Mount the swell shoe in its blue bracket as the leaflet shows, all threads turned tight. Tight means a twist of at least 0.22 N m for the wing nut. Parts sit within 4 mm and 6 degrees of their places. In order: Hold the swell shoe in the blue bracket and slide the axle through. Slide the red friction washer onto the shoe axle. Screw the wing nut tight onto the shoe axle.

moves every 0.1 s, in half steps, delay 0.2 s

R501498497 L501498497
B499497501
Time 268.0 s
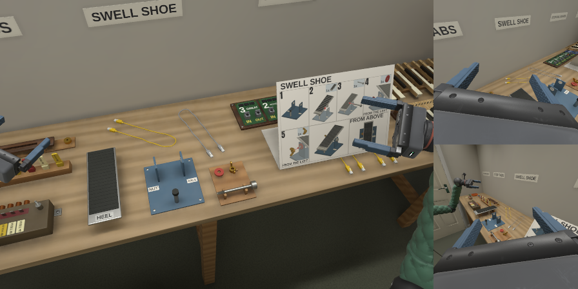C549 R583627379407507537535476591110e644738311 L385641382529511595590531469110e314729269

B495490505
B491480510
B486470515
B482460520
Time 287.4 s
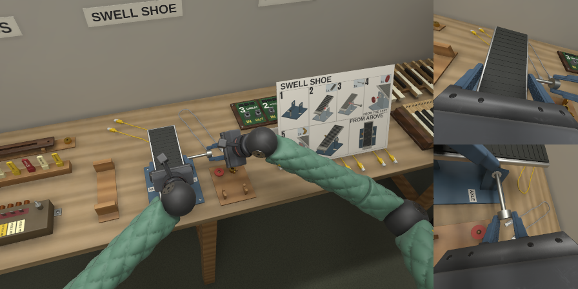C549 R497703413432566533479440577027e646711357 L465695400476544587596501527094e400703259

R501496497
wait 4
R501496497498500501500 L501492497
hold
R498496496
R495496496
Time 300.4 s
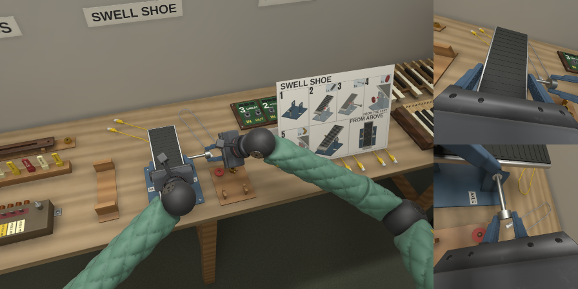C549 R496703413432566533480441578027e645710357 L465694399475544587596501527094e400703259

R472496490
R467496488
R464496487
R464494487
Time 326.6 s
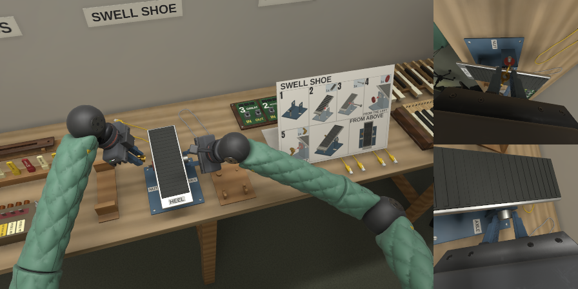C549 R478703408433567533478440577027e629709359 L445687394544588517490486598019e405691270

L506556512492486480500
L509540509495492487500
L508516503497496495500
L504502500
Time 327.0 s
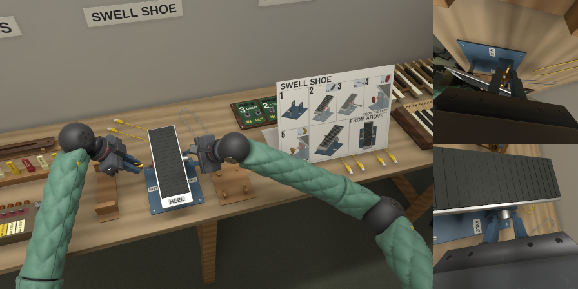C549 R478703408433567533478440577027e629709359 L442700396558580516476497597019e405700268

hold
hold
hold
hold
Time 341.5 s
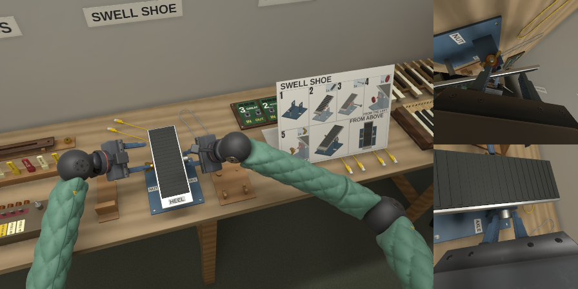C549 R478702407432566532478440577027e630709359 L448692402570547554478442579058e402715257

L503506494
L503502494
hold
hold
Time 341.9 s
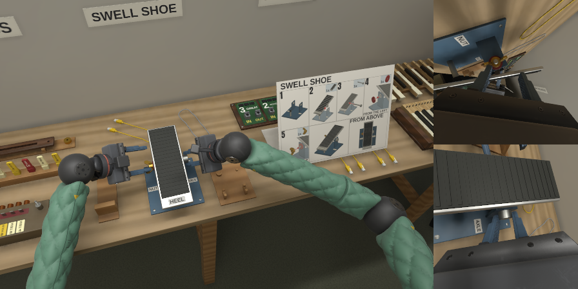C549 R478702407432566532478440577027e630709359 L449694401570547554478442579058e402717255

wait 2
L503500496
L503504494
L503508494
L503508496
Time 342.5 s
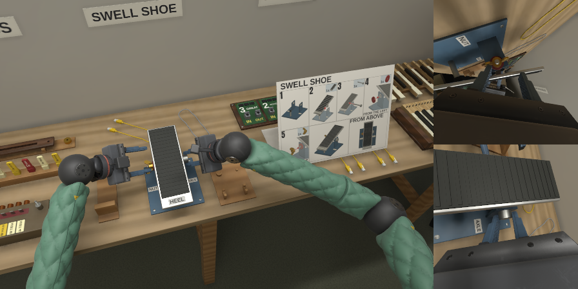C549 R478702407432566532478440577027e630709359 L449694400570547554478442579058e402717254

L502510499
L502510499
L502510499
L501508502
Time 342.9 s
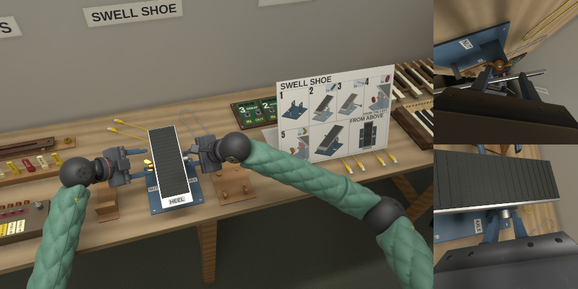C549 R478702407432566532478440577027e630709359 L449696400570547554478442579058e402718254

L502506504
hold
hold
L504496498
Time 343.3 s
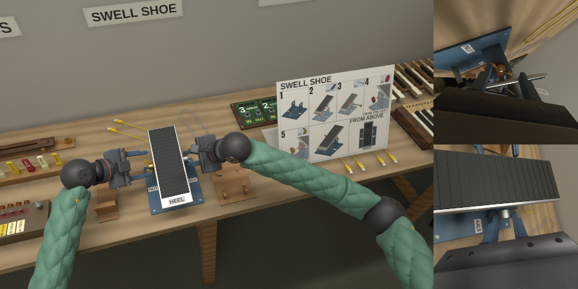C549 R478702407432566532478440577027e630709359 L449699400570547553478443579058e402719253

hold
L502500499
L501504502
L500506504
L501506506
L501506506
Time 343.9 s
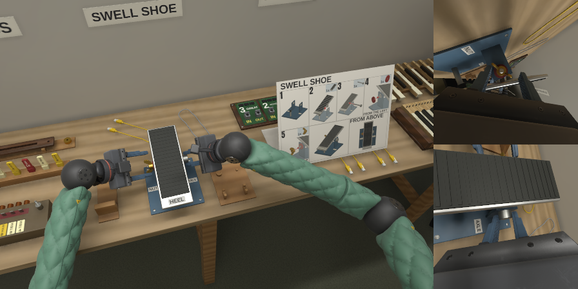C549 R478702407432566532478440577027e630709359 L449699400570547553478443579058e402719253

L502506508
L500506509
L500504509
L499502507
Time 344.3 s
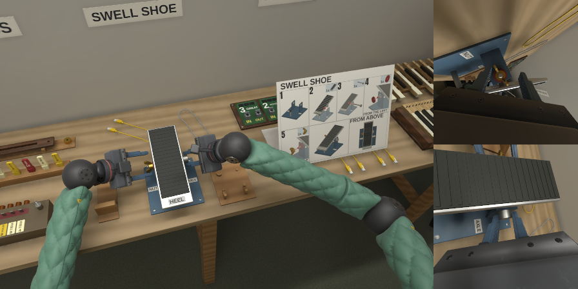C549 R478702407432566532478440577027e630709359 L449701402570547553478443579058e403720254

L502498504
hold
hold
L504496498500500500500
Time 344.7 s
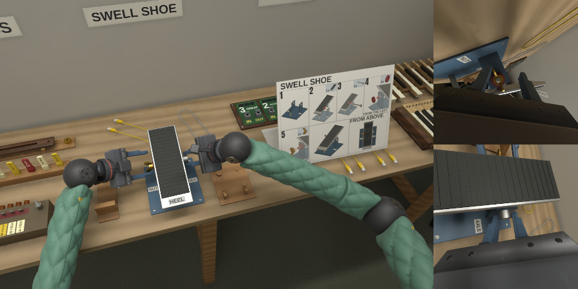C549 R478702407432566532478440577027e630709359 L448703403570547553478443579059e403720255

hold
L501496502
L501498506
L498500510
L499500512
L498498510
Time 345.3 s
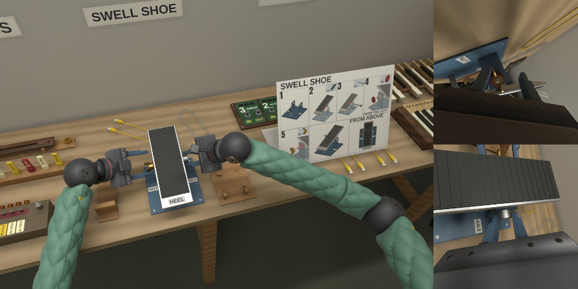C549 R478702407432566532478440577027e630709359 L448703404570547553478443579059e404720256

L498496510
L498494510
L499494512
L499494512
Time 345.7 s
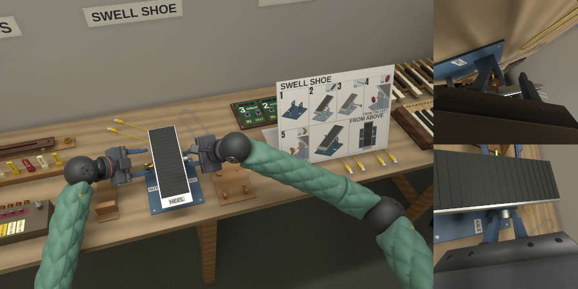C549 R478702407432566532478440577027e630709359 L447703406571547553479443579060e405720258

L498494510503498501506
L499492507503498501500
hold
hold
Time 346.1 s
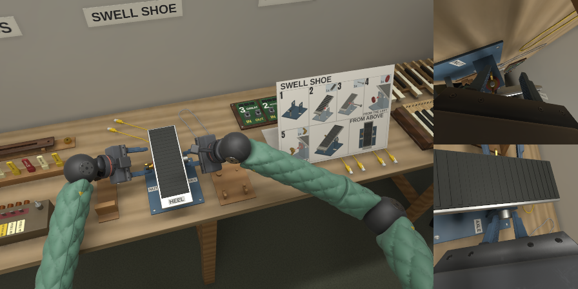C549 R478702407432566532478440577027e630709359 L447704407571548552479444580062e405719259

hold
R504496498499500498517 L502492499
L503492492
L494490489
R503496496500498500500 L486486487502498499510
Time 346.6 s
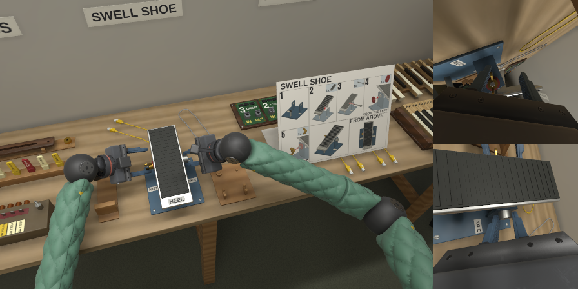C549 R478702407433566533478440577035e630709359 L447704407571548552480444580059e405719259

L472478476
L461464464
R506492495 L460448449500500500490
R514486493 L468434438
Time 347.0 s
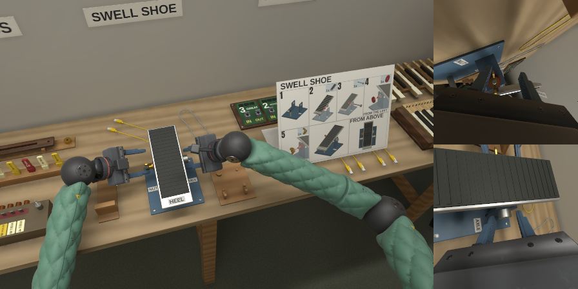C549 R478702407433567532477440577044e630709359 L445702404570547553478443579067e403719256

R528472485 L472424433
R538462478 L477428438e482482478
R547454469 L481442451
R553450463 L490460467
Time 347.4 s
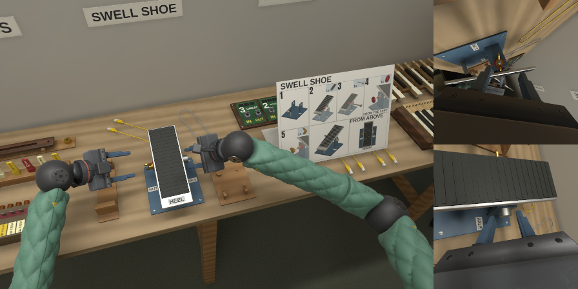C549 R481700406433567532477440577044e632708359 L437690393570547554478443579057e397714247

R555448458 L496480484
R551450460 L501490493
R539462466
R526474480 L502496499
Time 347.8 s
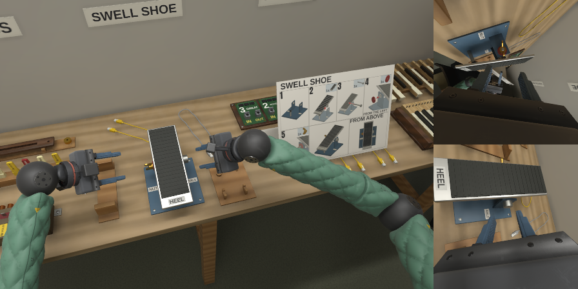C549 R491690399433567532478440577044e641705359 L434682385570547554478443579057e394712243

R512486489
hold
hold
hold
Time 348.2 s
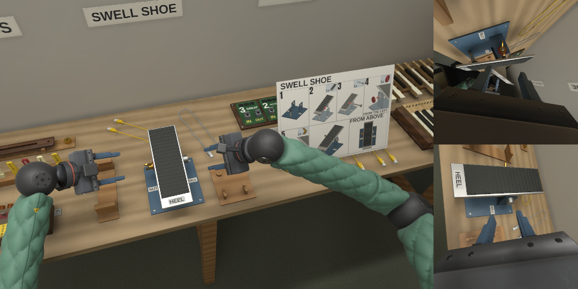C549 R496685394433567532477440577044e645703359 L434682385570547554478443579057e394712242

hold
hold
hold
hold
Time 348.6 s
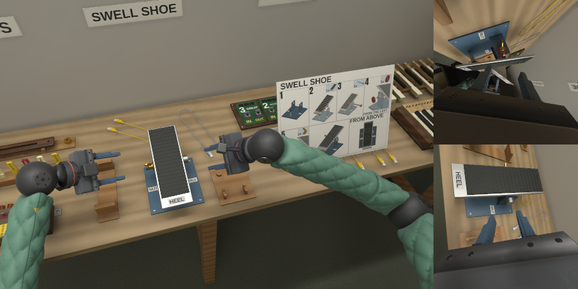C549 R496685394433567532477440577044e645702359 L434682385570547553478443579057e394712242

hold
hold
hold
hold
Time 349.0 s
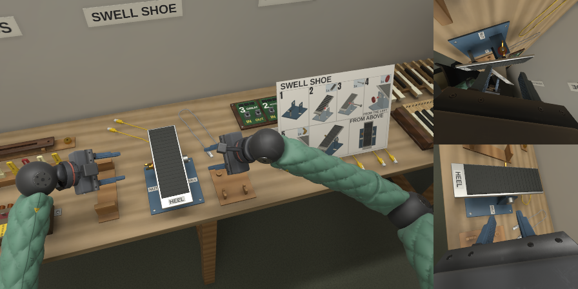C549 R496685394433567532477440577044e645702359 L434682385570547553478443579057e394712242

done
